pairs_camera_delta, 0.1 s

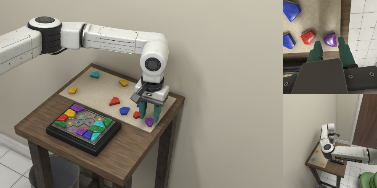R 27 70 1184, -5 78 63, 92 27 -27, 36. Base. Camera 836, 4 -78 -63

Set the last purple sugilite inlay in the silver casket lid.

position x=+0 y=+11 z=+10 rotation rx=+0.0 ry=+0.4 rz=+0.2 | base forward=+0 left=+0 turn_left=+0.0
